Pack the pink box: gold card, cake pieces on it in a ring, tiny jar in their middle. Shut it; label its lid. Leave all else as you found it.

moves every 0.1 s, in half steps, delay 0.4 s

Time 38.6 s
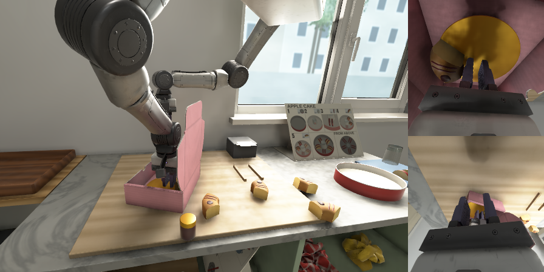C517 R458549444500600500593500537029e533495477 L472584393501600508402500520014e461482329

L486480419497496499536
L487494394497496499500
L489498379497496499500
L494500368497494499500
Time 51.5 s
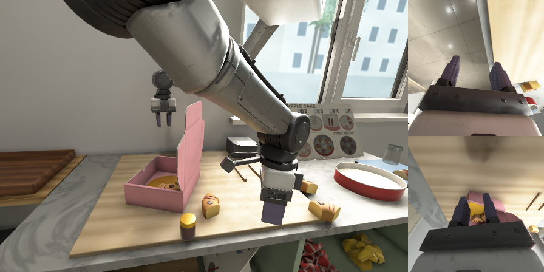C517 R458549444500600500593500537029e533494477 L544568342500600500525500597062e488481304

L606496558500506500500
L598496553
L576498541502504499500
L551498527
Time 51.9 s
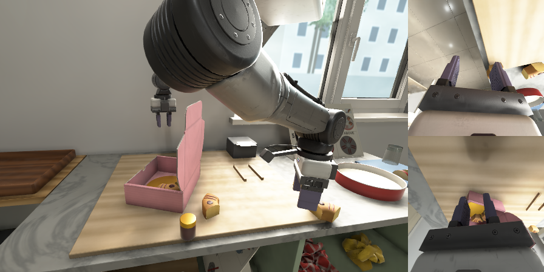C517 R458549444500600500593500537029e533495477 L568568353500600500531500595062e506493314

L522500512500502500500
hold
hold
hold
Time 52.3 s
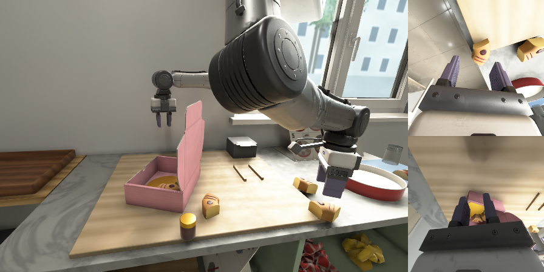C517 R459549444500600500593500537029e533495477 L586567363500600501534499594062e520498322

L500522500499498498500
L498546501499496498497
L497564502500494500500e506510525
L498566501500494500500e508510528
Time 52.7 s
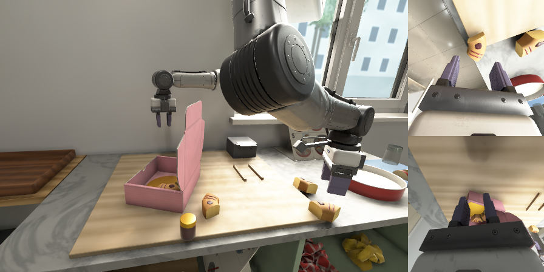C517 R458549444500600500593500537029e533495477 L588567364500600500534500594062e521498323

L500562500
L500554500500498500497
L500548500
L500540500
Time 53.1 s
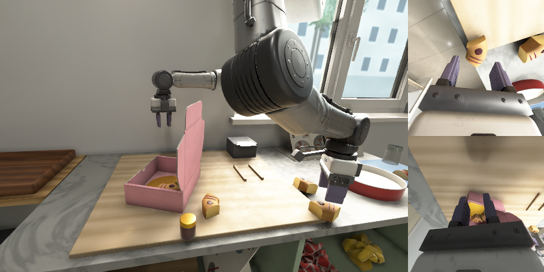C517 R458549444500600500593500537029e533494477 L588577364500600500531500595062e523500327

L500524500
hold
hold
L500498500500500500497
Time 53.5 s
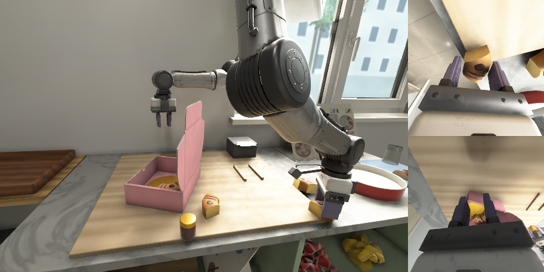C517 R458549444500600500593500537029e533494477 L588588364500600500530500595056e526501331

hold
hold
hold
L500500500500500500497
hold
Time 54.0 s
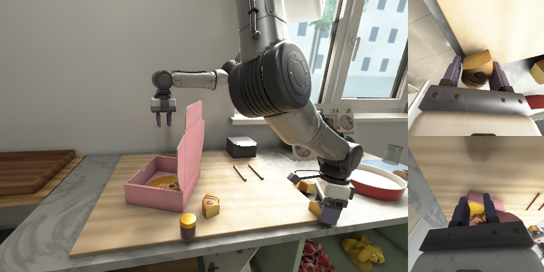C517 R458549444500600500593500537029e533494477 L588589365500600500530500595056e526501332

L498500501500500500497
hold
hold
L500500500500500500497
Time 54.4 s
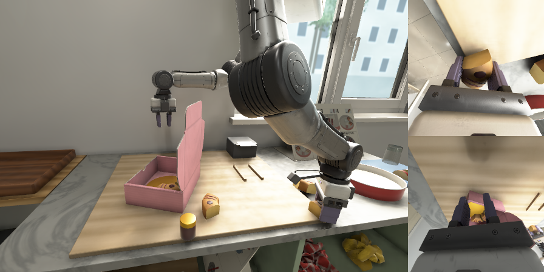C517 R458549444500600500593500537029e533494477 L588589365500600500530500595050e526501332

hold
hold
L500472500500500500497
L499444498
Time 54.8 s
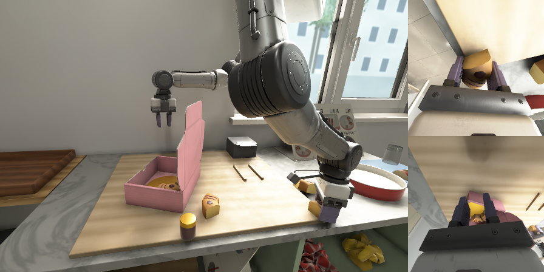C517 R458549444500600500593500537029e533494477 L588589365500600500530500595047e526501332

L490432492
L476438485500502500497
L451452475
L427466464
L405476452500502500500e411472450
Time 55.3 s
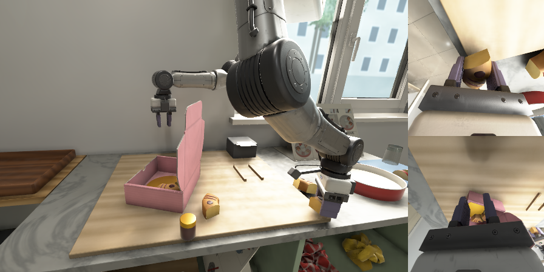C517 R458549444500600500593500537029e533494477 L587582364500600500530500595046e523500327

L392476446500502500497e400460448
L384476441500502500500e399448443
L382474442500502500500e404438443
L382476445e407434448
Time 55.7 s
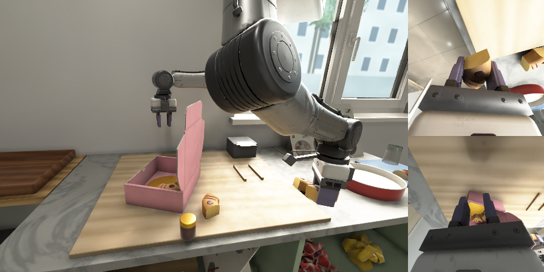C517 R458549444500600500593500537029e533495477 L576573359501600500531500595044e509495317

L379476449500504500500
L380476451
L379476452501504502500
L378478457501504502497
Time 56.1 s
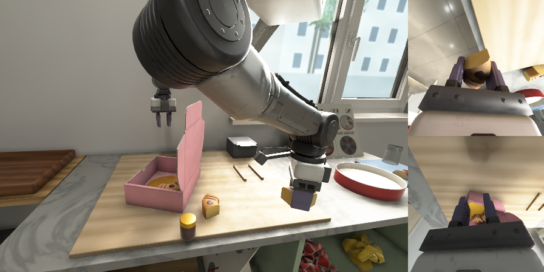C517 R458549444500600500593500537029e533495477 L552568347501600500533500595043e489483306

L375480464
L373480472500502500500
L372482478498504501500
L372484489498506501500
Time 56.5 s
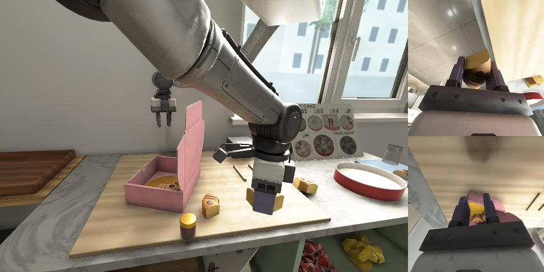C517 R458549444500600500593500537029e533495477 L527563337500600500535500594043e473466297

L375488504500506500500
L381492526500506500500
L394496546500506500500
L415502571500506500500
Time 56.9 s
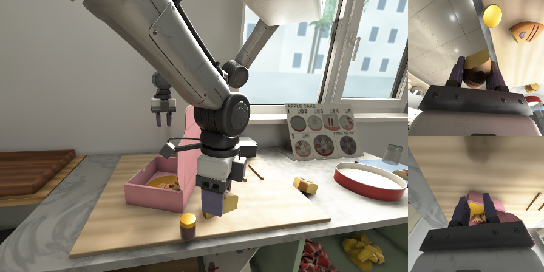C517 R458549444500600500593500537029e533495477 L501559332500600500538500593043e463449293

L433506588e464526547
L452512607501504502500e461542561
L468516620501506502500
L486518630500506500500
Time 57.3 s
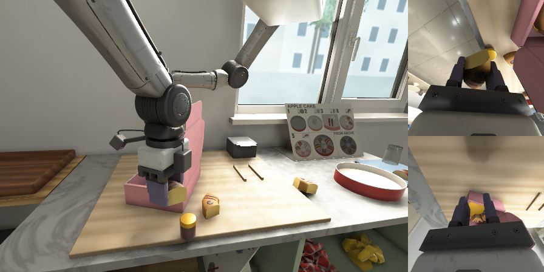C517 R458549444500600500593500537029e533495477 L478557338500600500542500591043e457445296

L499518631500506500500
L510520631500504500500
L518520628500504500500
L521518625
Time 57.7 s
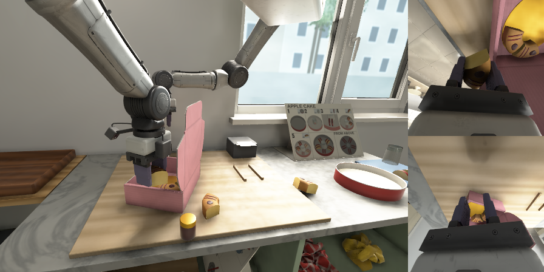C517 R458549444500600500593500537029e533495477 L469560360500600500545500589043e450456311

L521518617500502500500
L520514590500502500500
L513508561
L506504527
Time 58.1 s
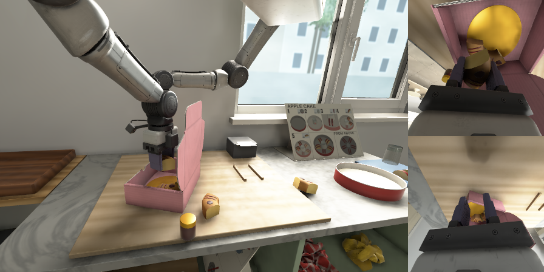C517 R458549444500600500593500537029e533495477 L471564387500600500548500588043e447469330

hold
L500500500
hold
L502504499
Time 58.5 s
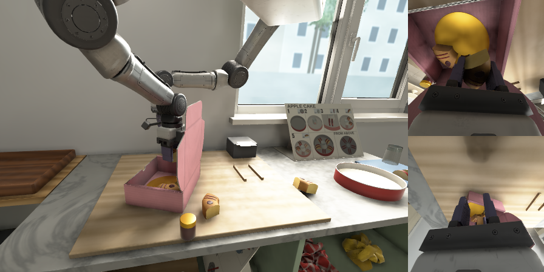C517 R458549444500600500593500537029e533495477 L475567404500600500549500587043e447475342

L511524495
L522546493
L520560494
L509562499
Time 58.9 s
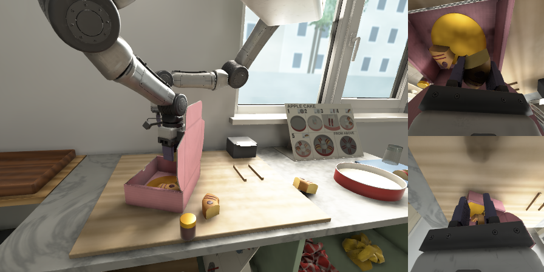C517 R458549444500600500593500537029e533495477 L475567405500600500549500587043e447475343

L500560500
L500556500
L502542499
L500528500500500500512
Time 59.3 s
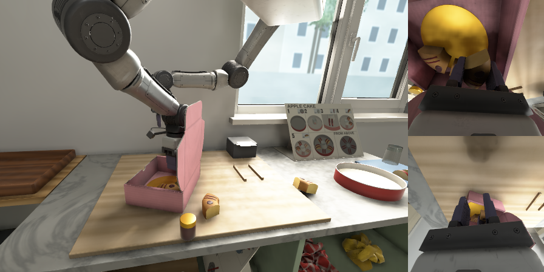C517 R458549444500600500593500537029e533495477 L478578403500600500549500587043e452481345

L500514500
hold
hold
hold
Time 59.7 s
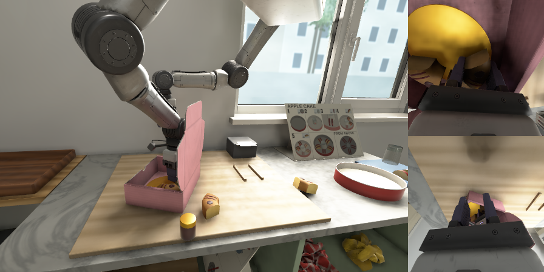C517 R458549444500600500593500537029e533495477 L478587403500600500549500587043e456485349

hold
hold
hold
L500474500
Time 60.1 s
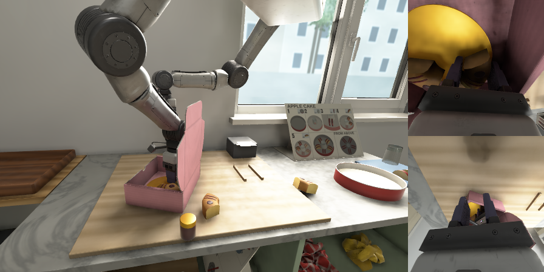C517 R458549444500600500593500537029e533495477 L478588403500600500549500587055e456485349

L498448501
L487430501
L479430501500500500508
L472436497
L470450486
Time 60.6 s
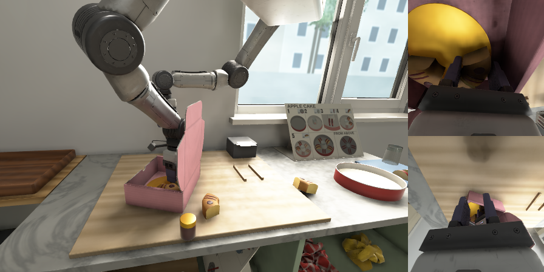C517 R458549444500600500593500537029e533495477 L478583404500600500549500587055e454483347

L475472461
L482488438
L486502407
L484506389500502500500
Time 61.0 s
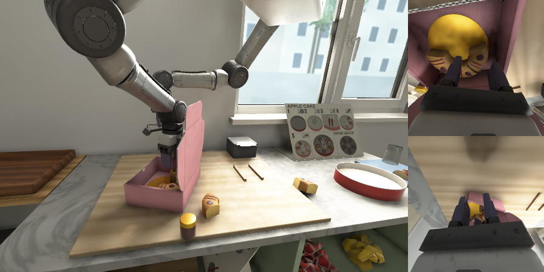C517 R458549444500600500593500537029e533495477 L473570403500600500549500587055e448475342

L484508375
L488506374500502500500
L494508373
L500508374500502500500
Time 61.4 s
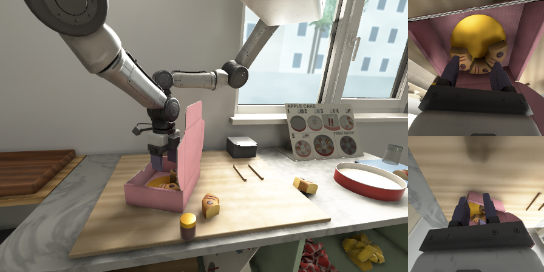C517 R458549444500600500593500537029e533495477 L469569386500600500549500587063e448469328

L507508374
L516506376500504500500
L530506383
L545504395500504500500
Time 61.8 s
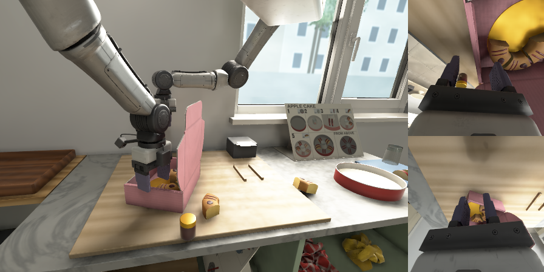C517 R458549444500600500593500537029e533495477 L468571360500600500550500586063e451460312

L563504417
L574504438498504501500
L591502463
L601502483497504502500
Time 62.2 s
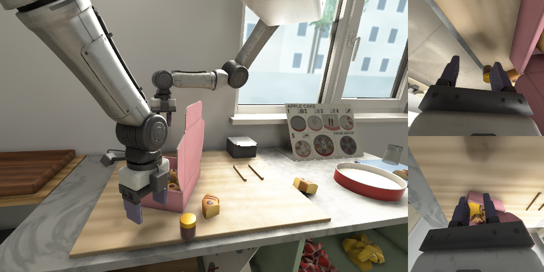C517 R458549444500600500593500537029e533495477 L473572336500600500552500585063e457453301

L610500508494504506500
L614500526493504507500
L616498544493502507500e537568524
L612498552493502507500
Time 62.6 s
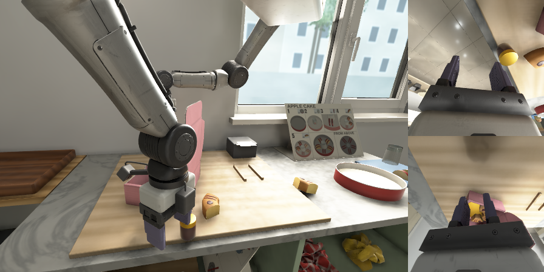C517 R458549444500600500593500537029e533495477 L491572326499600499554501584063e464455296

L608498561493502507500
L608498564492502505500
L606498570493502504500
L601496573494502506500
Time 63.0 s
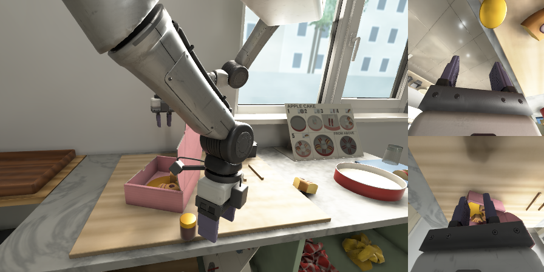C517 R458549444500600500593500537029e533495477 L514572334494600494556508583063e472468300

L599496577494502506500
L597496580495502503500
L595498582495502503500
L594496580495502503500
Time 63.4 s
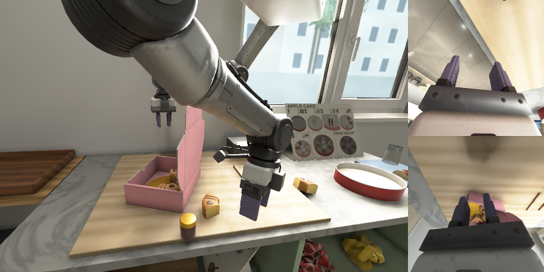C517 R458549444500600500593500537029e533495477 L536571348490599489556515581063e485484309

L595496582495502503500
L592496584495502503500
L589496588496502505500
L591496589496502505500e590524592
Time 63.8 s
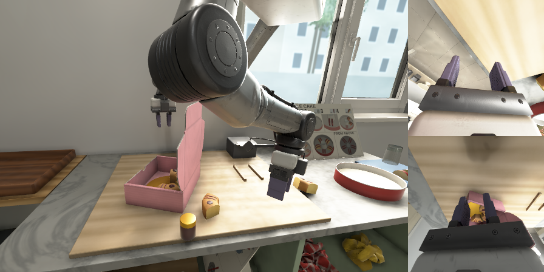C517 R458549444500600500593500537029e533495477 L556570364486598486557519580063e502497322

L591496589495500503500e589514595
L588496589497500502500
L582496583497502502500
L575496573497502502500
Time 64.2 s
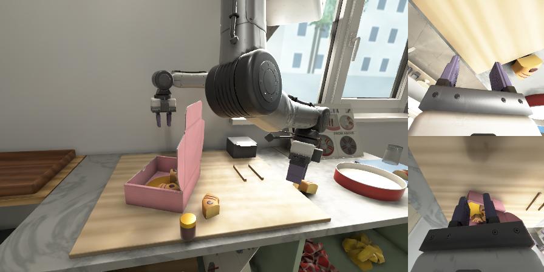C517 R458549444500600500593500537029e533495477 L574570382483597483557524578063e521504340

L556498557
L535498537498500501500
L515500516
hold
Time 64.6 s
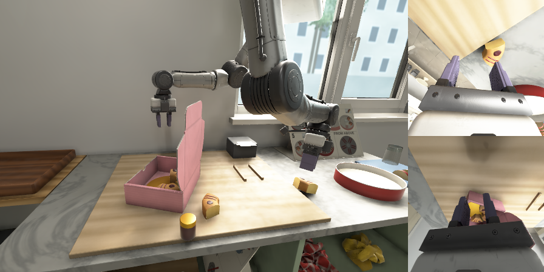C517 R458549444500600500593500537029e533494477 L592569399481596480558527577063e539504358

hold
hold
L495520496
L490542492500500500497
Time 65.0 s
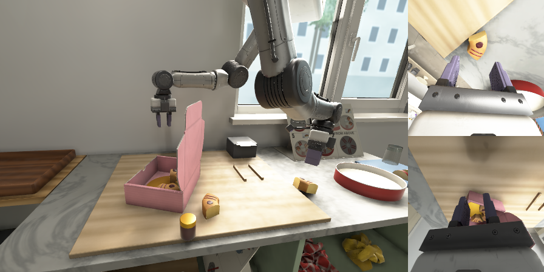C517 R458549444500600500593500537029e533494477 L596569404480596479557528577063e545502364

L484560489
L484562489502500499500
L484558489
L486552490
L490546492500500500497
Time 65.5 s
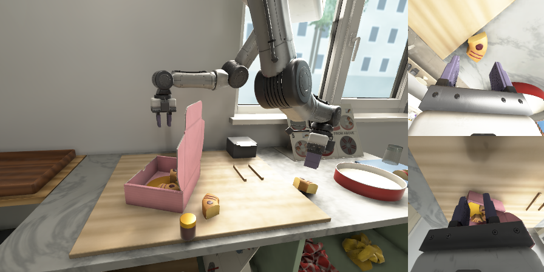C517 R458549444500600500593500537029e533494477 L595574403480596479557529577063e544502365

L491538494
L495522496
hold
hold
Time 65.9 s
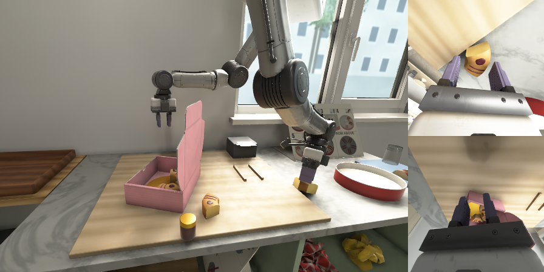C517 R458549444500600500593500537029e533494477 L592586401480596480558528577057e545502367

L500500500500500500497
hold
L500500500500500500497
hold
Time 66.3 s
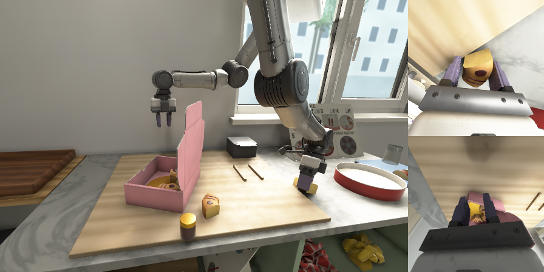C517 R458549444500600500593500537029e533494477 L591590400480596480558528577056e545502368

L500500500500500500497
hold
hold
L500500500500500500497
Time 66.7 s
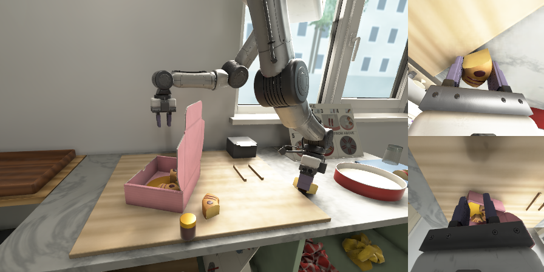C517 R458549444500600500593500537029e533494477 L591590400480596480558528577050e545502368

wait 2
L500472500500500500497
L499444498
L492434491500498500500
L481442481500496500497
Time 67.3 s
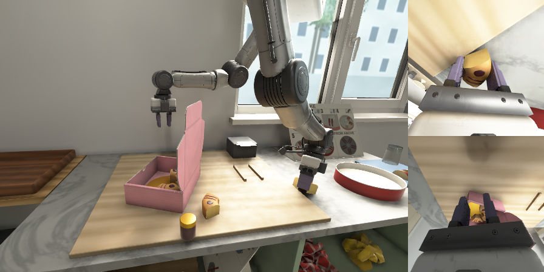C517 R458549444500600500593500537029e533494477 L591590400480596480558528577047e545502368

L462460467502490499500
L444476450503486498500
L425488432503482498497
L414490417502478496500
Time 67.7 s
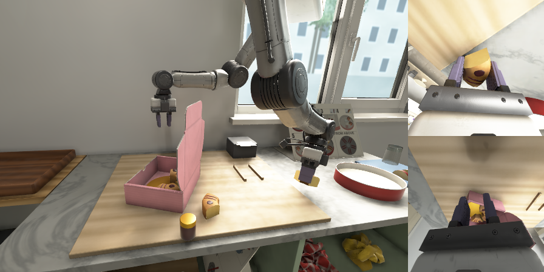C517 R458549444500600500593500537029e533495477 L590580399481596480557528577046e540504360

L406490413504476495500
L406490413505474497500e407476400
L406490416505476497500
L404492417505478497497
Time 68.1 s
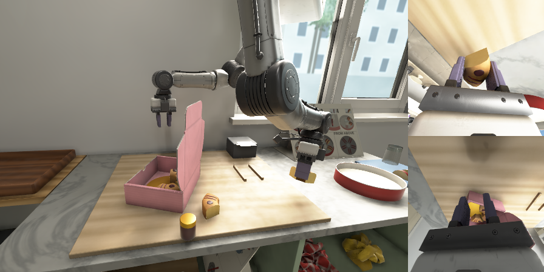C517 R458549444500600500593500537029e533495477 L578575388485597480549525584044e525504343

L400492419505478497500
L399490420505478497500
L401490423505478497500
L399492424508480497500
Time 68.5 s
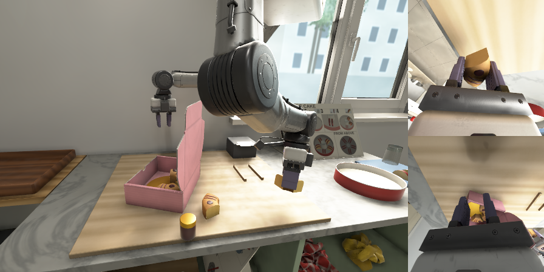C517 R458549444500600500593500537029e533495477 L559573371491598481534520592043e506498323

L397492428508478497500
L393490429508478497500
L390490435508476497500
L388492441511476498500
